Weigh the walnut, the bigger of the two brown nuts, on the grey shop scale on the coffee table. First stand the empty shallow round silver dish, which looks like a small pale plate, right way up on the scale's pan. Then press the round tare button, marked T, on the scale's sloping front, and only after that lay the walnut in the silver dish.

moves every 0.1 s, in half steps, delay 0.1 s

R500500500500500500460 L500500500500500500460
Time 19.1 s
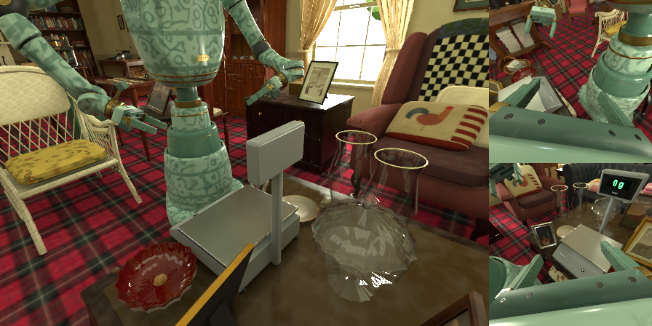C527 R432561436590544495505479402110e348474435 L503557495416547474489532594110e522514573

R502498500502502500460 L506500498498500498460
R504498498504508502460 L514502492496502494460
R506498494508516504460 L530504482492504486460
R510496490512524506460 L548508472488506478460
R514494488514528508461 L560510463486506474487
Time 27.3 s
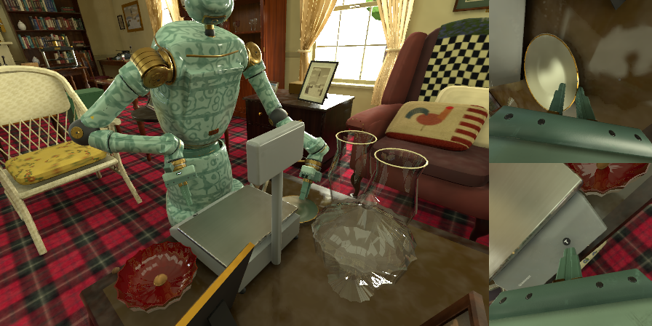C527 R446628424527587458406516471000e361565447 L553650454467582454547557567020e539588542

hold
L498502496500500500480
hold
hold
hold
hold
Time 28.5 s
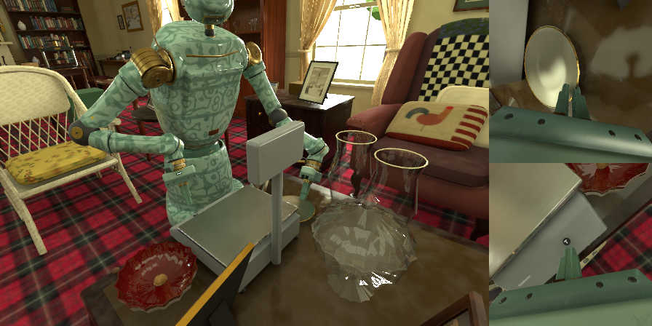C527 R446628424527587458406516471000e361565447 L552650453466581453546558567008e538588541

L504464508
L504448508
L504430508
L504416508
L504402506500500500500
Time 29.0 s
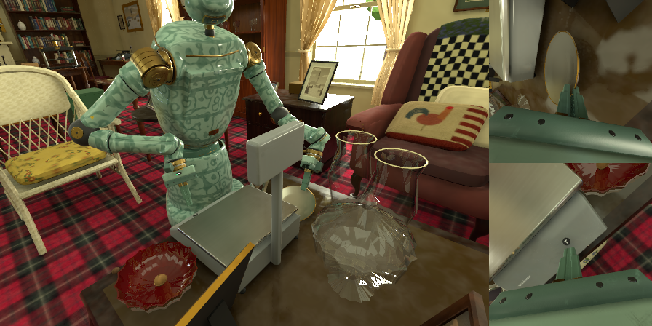C527 R446628424527587458406516471000e361565447 L553636454467582453547557567003e541587545

L502392502
L502386502
L496386498
L480398488
L462414474
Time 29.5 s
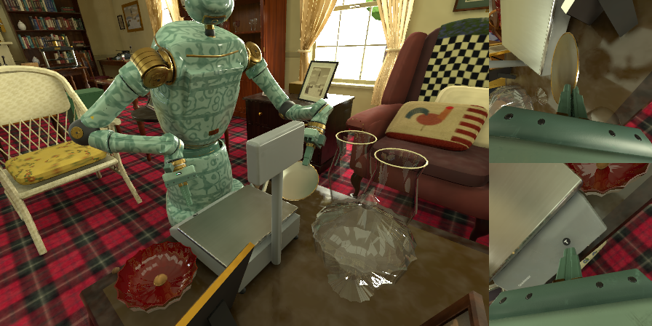C527 R446628424527587458406516471000e361565447 L553609455467582454547557567003e551581548

L442442459
L426470447e482504444
L415492441e463514440
L411502439e457514440
L411508439e453512440
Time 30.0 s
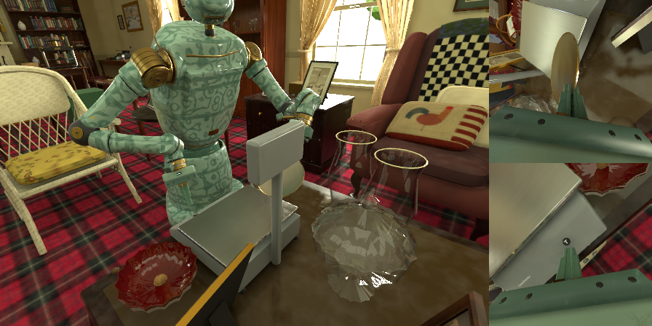C527 R446628424527587458406516471000e361565447 L535600442467582454547557568003e550579536

L411510439e449508440
L411510439e447504440
L411510439e447500440
L415510441e448498444
L424508445
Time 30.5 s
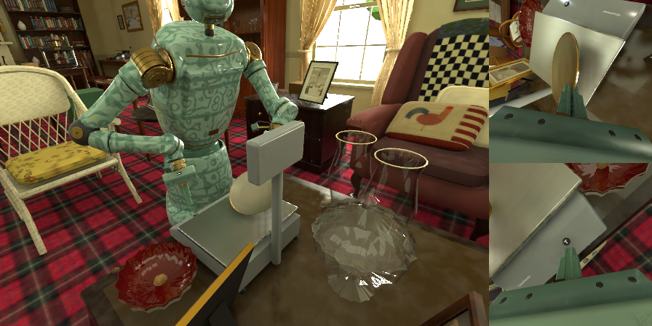C527 R446628424527587458406516471000e361565447 L512603425467582454547557568003e537581519

L442504459
L464502474
L482500490
hold
hold
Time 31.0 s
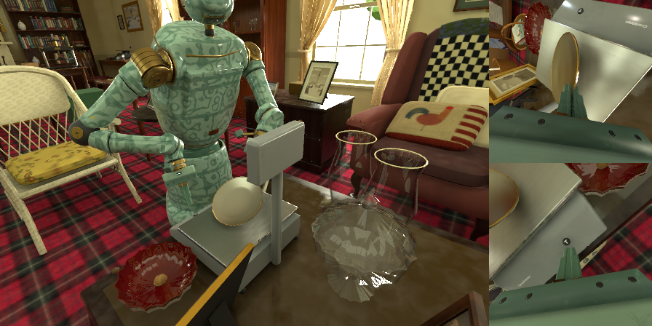C527 R446628424527587458406516471000e361565447 L500604417467582454547557567003e528579510

hold
L500504500
L500512500
L500524500
L500534500
L500540502
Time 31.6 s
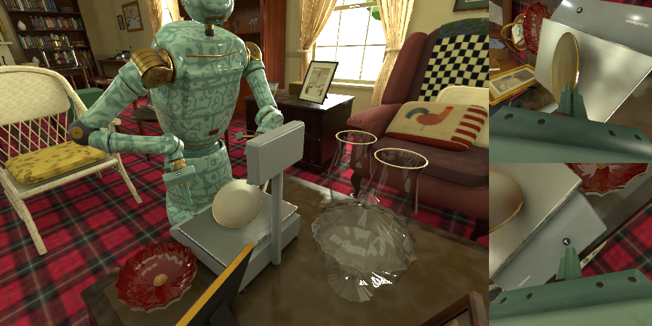C527 R446628424527587458406516471000e361565447 L500607417467582453547557567003e528580511

L502546502
L502544502
L500540502
L500536502
L500530500
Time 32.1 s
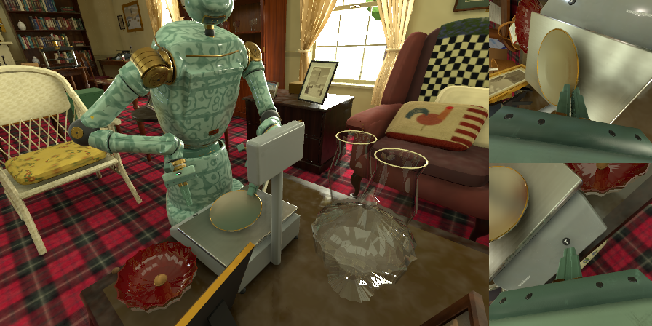C527 R446628424527587458406516471000e361565447 L501618417466581452547558567005e526582514

L500520500
L500512500
L498506500
hold
hold
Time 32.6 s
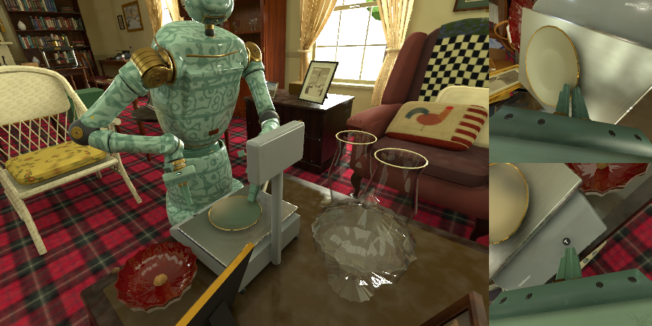C527 R446628424527587458406516471000e361565447 L500623417466581453546558567007e525583514

hold
L500498500500500500500
hold
hold
hold
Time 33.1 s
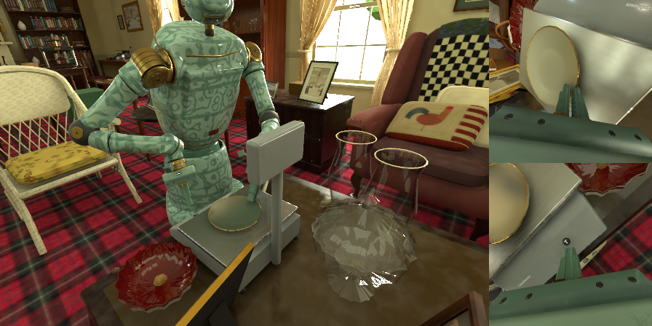C527 R446628424527587458406516471000e361565447 L500623417466581452546559567006e525583514

L500502502500500498514
hold
L500500500
hold
L500498502502500500500
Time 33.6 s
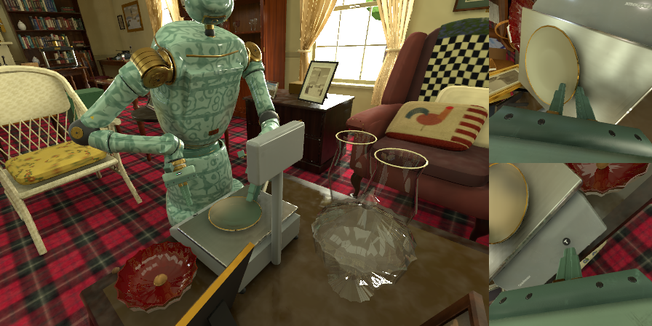C527 R446628424527587458406516471000e361565447 L500623417466581452546558567020e525583515

L502496506
L508488510502500498500
L514476520
L520462530
L526446538
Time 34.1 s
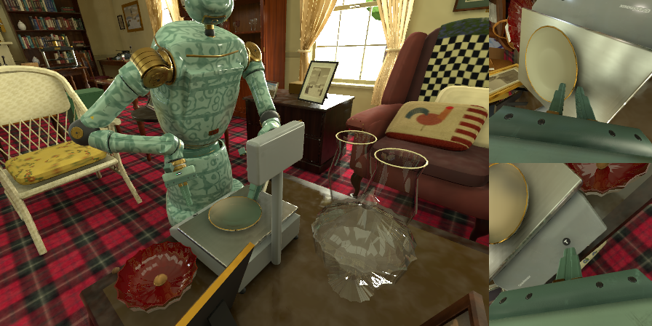C527 R446628424527587458406516471000e361565447 L502621419467582453547557567020e527583516

R500500500 L530434544
R502502498 L534426550
R504508494 L534422552
R506514488 L536420552
R508518484 L534422550
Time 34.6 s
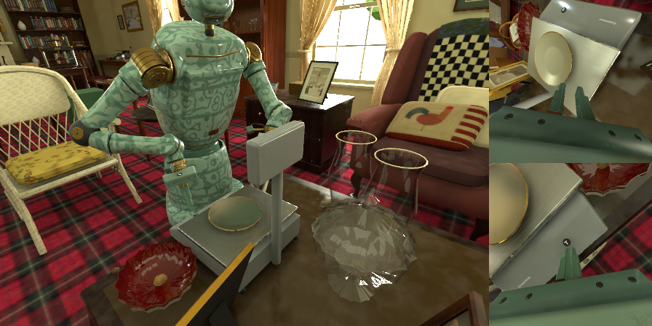C527 R447629423527587458406516471000e362566447 L511603431467582453547557567020e536583523

R510518482500498498500 L532426548500502502500
R508518484 L528436542
R506512488 L520454530
R504506494 L510472518
hold
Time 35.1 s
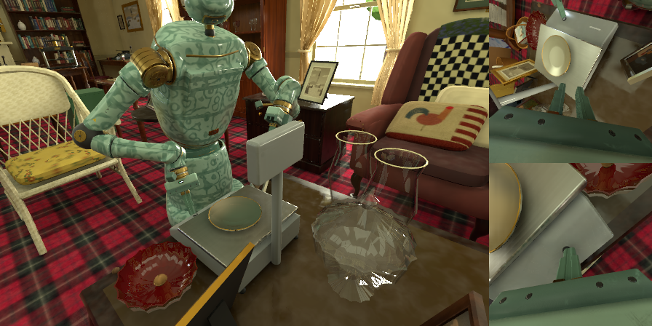C527 R449634419528587459406516470000e364568446 L519586442467582453547558567020e549578528

L502496502
hold
hold
R500502500
R502504498
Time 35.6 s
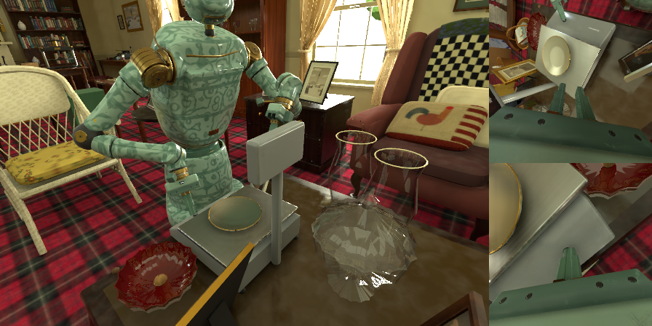C527 R449634418528586459406516470000e364568446 L519584443466582453547558567020e551577529

R502506498
R502506498
R504508498
R504510496
R500498500
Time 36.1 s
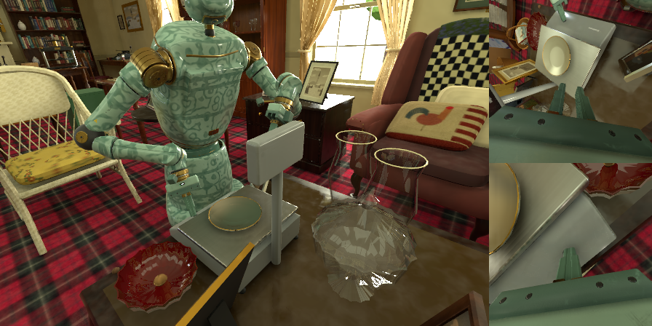C527 R450636418528586458406516470000e365569446 L519584443466582453547558567020e551577529

hold
R500500500
R500500500
hold
hold
R492482508
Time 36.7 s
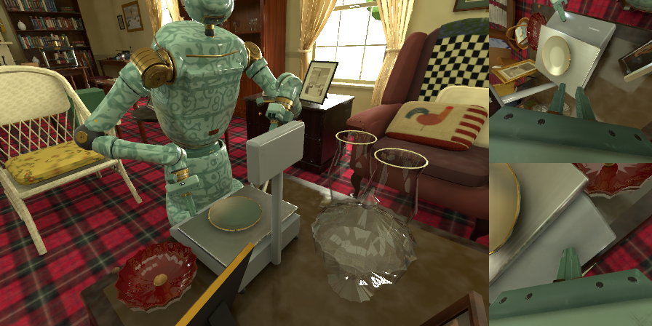C527 R450635418528587459406516470000e365569446 L519584443466582453547557567020e551577529

R486466514
R488474510
hold
hold
hold
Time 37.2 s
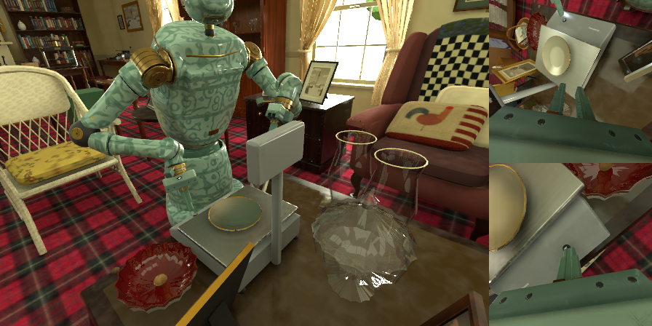C527 R448631420528586459406516470000e362566446 L519584443466582453547557567020e551577529

R498494496498504502500
R496486488498508504500
R492476474494516508500
R486466464490524512500
R482458458490530514500
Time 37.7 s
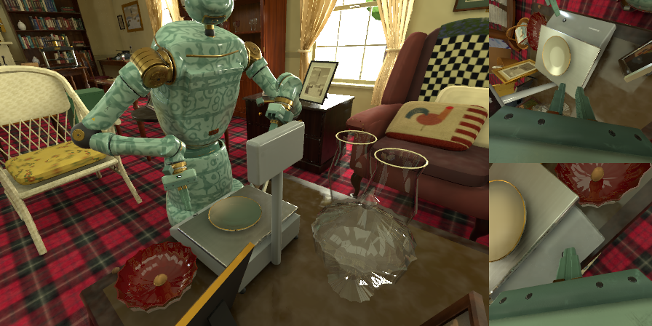C527 R446627416521586454403511478000e363567445 L519584443466582453547557567020e551577529

R478456454490532516500
R478456454488532518500
R478456454488532518500e540516454
R480460452488532518500e542510446
R480468450488534518500e543506444
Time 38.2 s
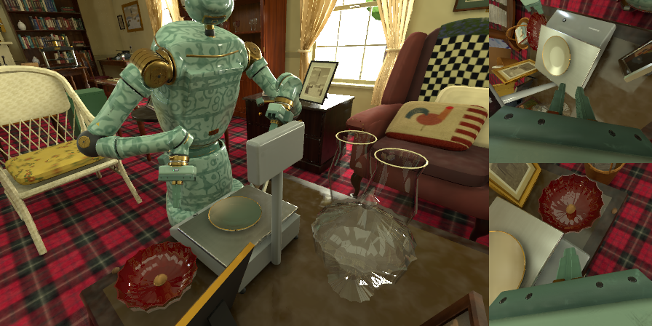C527 R441616404493582444400496506000e371572438 L519585443466582453547557567020e551577529

R482478448488534516500e545500444
R484486448488532514500
R488496448494530508500
R492508450502530500540
R498520448508528490540
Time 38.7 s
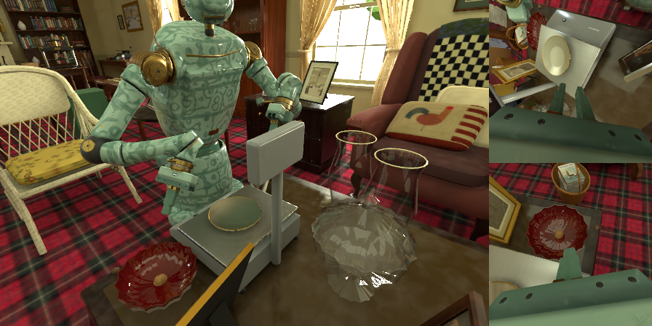C527 R437612390467576444408487536000e382572425 L519584443466582453547557567020e550577529

R504530448512526482540
R508540448516524478521
R510546446516524476500
R510552446514524478500
R510552450512522480500
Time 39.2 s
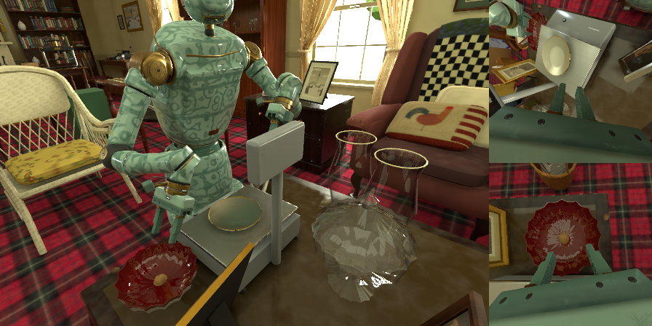C527 R438623376470588463418495557058e391582431 L519584443466582453547557567020e550577529

R510542462510516484500
R508526476506510488500
R504512488
hold
hold
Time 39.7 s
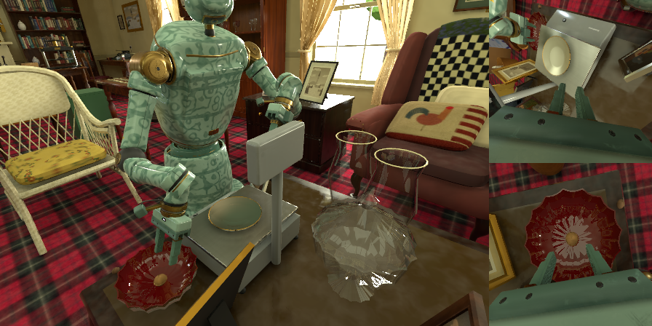C527 R439631368475593472424499565058e401587433 L519584443466582453547557567020e550577529

hold
hold
hold
R498498500
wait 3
R496508500
R492518498e498504506
R486534494e502508514
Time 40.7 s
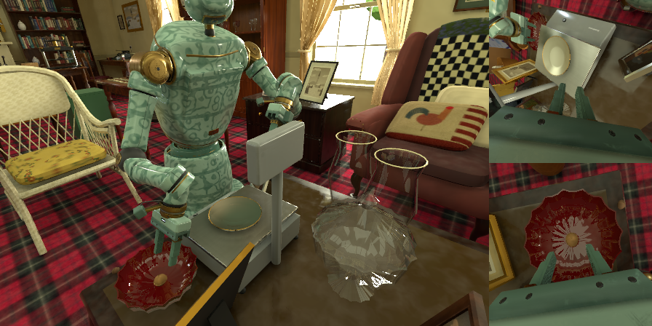C527 R438632368475593472424499565058e401587434 L519584443466582453547557567020e550577529

R482546490e508510518
R482548490
R484544490
R490536492
R492526492
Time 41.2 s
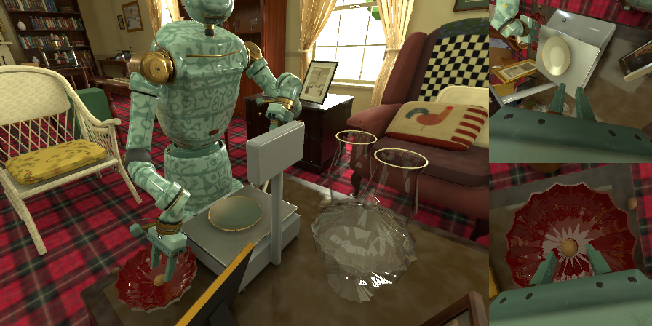C527 R434644366475593472424499565058e404589438 L519584443466582453547557567020e551577529

R496518494
R498510496
Re508504508
hold
hold
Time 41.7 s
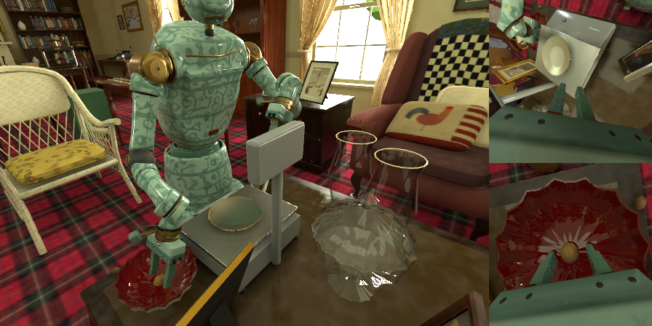C527 R433648365475593472424500565058e406590439 L519584443466582453547557567020e551577529

R498500500500500500464
hold
R500498500
hold
hold
hold
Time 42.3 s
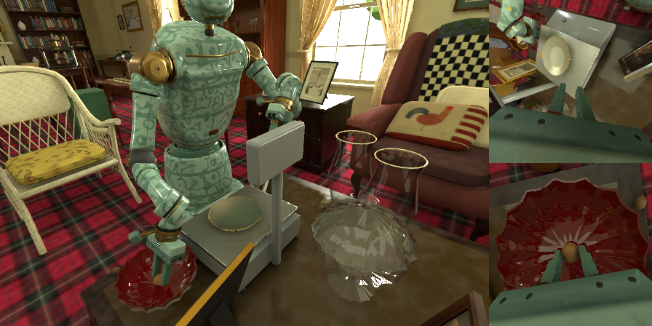C527 R433648364475593472424499565032e407591439 L519584443466582453547557567020e551577529

R500488502
R500476502
R498450502
R498426500
R500404502e460474464
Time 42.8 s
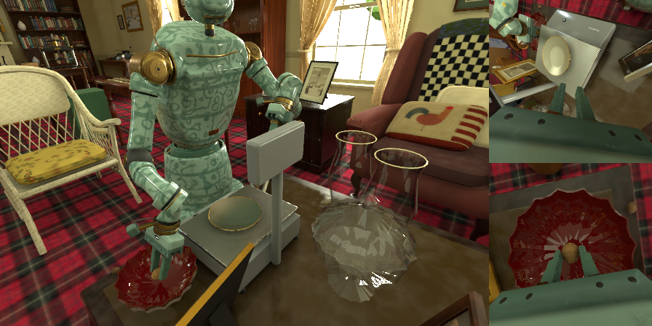C527 R433640365475593471424500565032e404590438 L519585443466582453547557567020e551577529

R504394504e456464450
R512398510500496500500e460460448
R522410518500492500500e468460450
R534432528500482500500
R546456536500472500500
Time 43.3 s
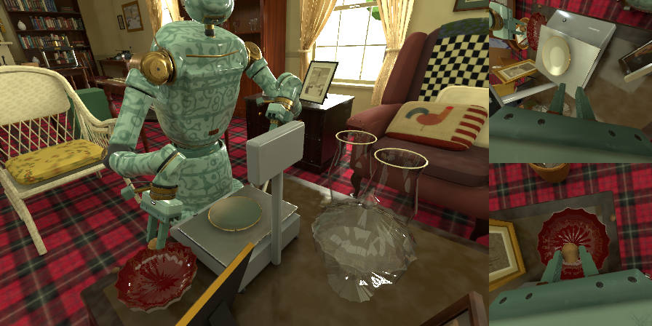C527 R437615367477592469421501561032e394581427 L519585443466582453547558567020e551577529

R556476541498464500500
R564488545498462500500
R568494549498462500500
R570496551496460500500e518504496
R570498553496460500500
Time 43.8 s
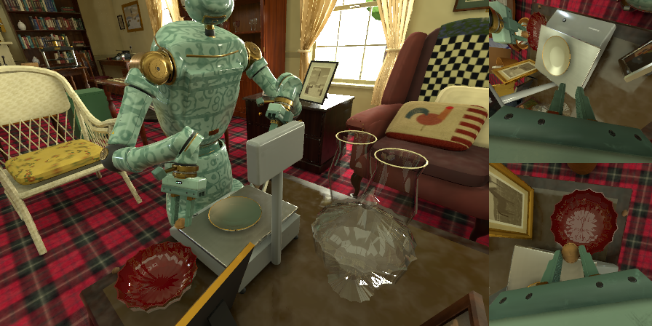C527 R454610379488591461405501532032e395580425 L519585443466582453547557567020e551577529

R570500553498460500500
R570500553498460500500
R570500553496462500500
R568502551496462500500e532510502
R564506547498462500500
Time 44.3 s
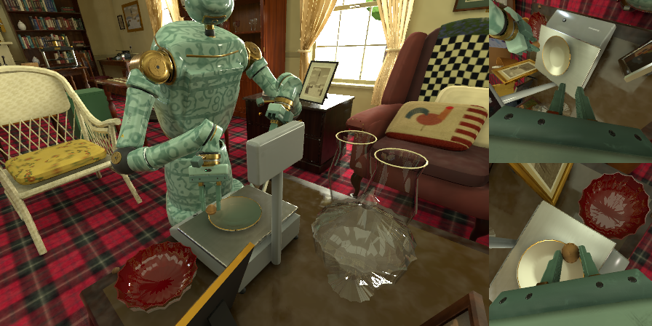C527 R473611393502590456400500496032e402583425 L519584443466582453547557567020e551577529

R556516543498470500500
R548526538498480500500
R536532528500488500500
R524534520
R512526512500498498500
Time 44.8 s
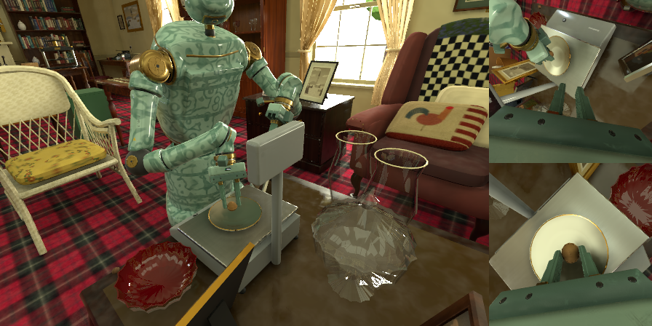C527 R486617403510589456403499475032e410587429 L519585443466582453547557567020e551577529

R502514504
R500506502
hold
R498500500
R498500500
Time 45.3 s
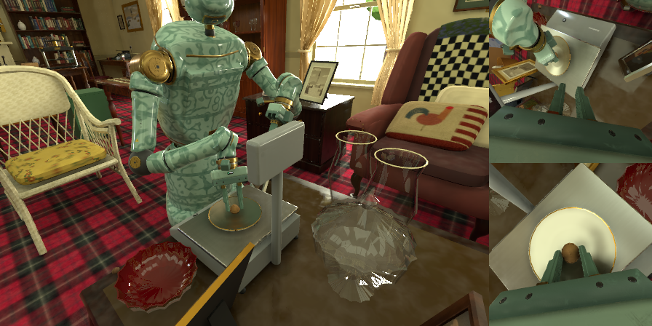C527 R487620404511589456403500475032e411589433 L519584443466582453547557567020e551577529

hold
hold
R500502498
R500506496
R500510498
R498508498500500500516e498498500
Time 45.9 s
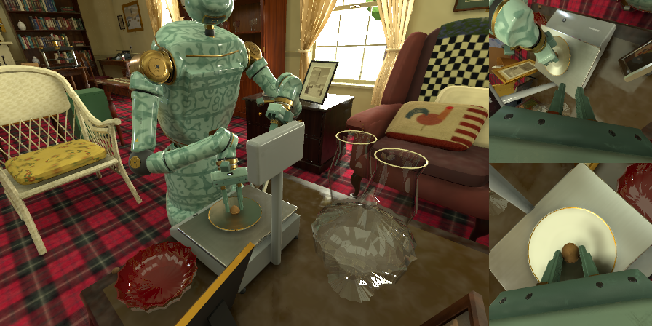C527 R487621403511589456403500475032e411589433 L519584443466582453547557567020e551577529

R498506500e498498498
Re500500498
hold
hold
R498492502
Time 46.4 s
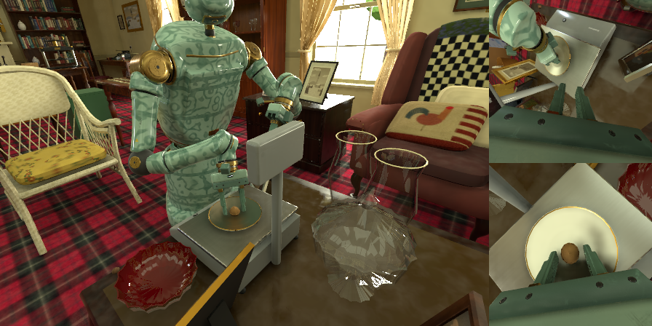C527 R487623403511589456403500475048e411589433 L519585443466582453547558567020e551577529

R496482506
R486464508
R474450506
R458438500
R444432494e456460450
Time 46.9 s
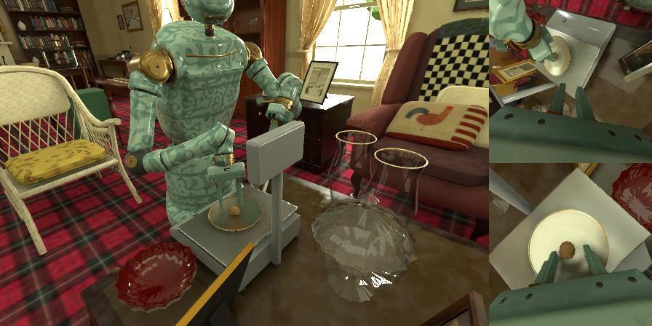C527 R484616404511589456403500475048e408587430 L519584443466582453547558567020e551577529

R436434491
R438440489
R452454490502502502500
R468470492
R484484496
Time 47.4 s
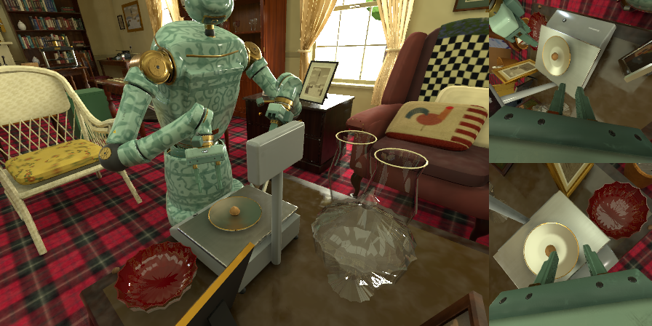C527 R469600402512589456403500475048e396577420 L519584443466582453547558567020e551577529

hold
hold
hold
hold
hold
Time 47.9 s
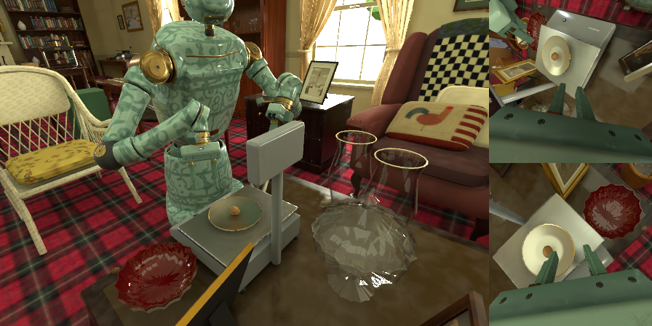C527 R468598402511589457403500475048e395575419 L519585443466582453547557567020e551577529

hold
hold
hold
hold
hold
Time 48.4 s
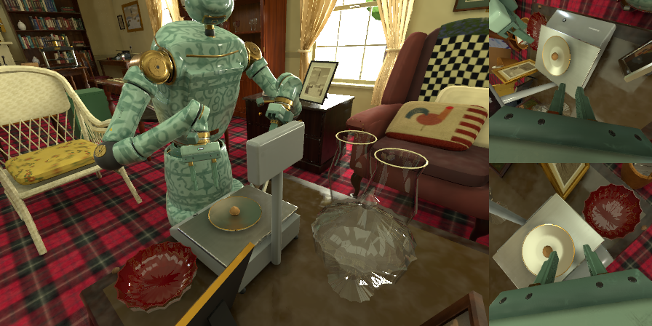C527 R467598402511589457403500475048e395575419 L519584443466582453547557567020e551577529

done
